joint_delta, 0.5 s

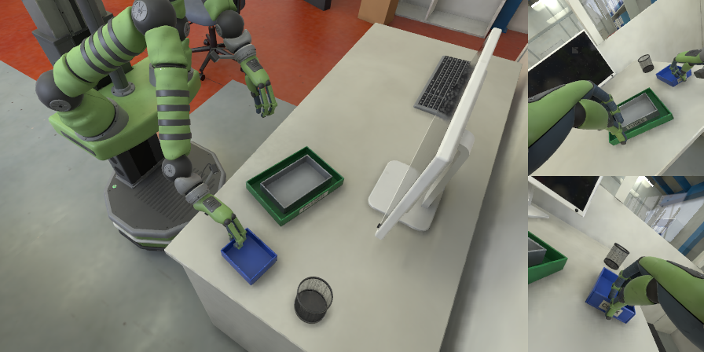R joints -48 68 -64 120 -8 -39 45, 699 -253 780, 39 -8 -92, 90 -17 40, 16, tips 15 26 147, 23 57 143, 6 57 143. L joints -70 24 -56 128 -6 -6 6, 571 74 951, 20 -6 -98, -94 27 -21, 18, tips 15 -25 146, 23 -58 144, 6 -58 144. Torso joints 372. Camera 996 -542 1578, -35 51 -79, 83 56 0

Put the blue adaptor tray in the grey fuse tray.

R500500500500500500500484t500507499i500491500m500492500 Lt500500500m500500500
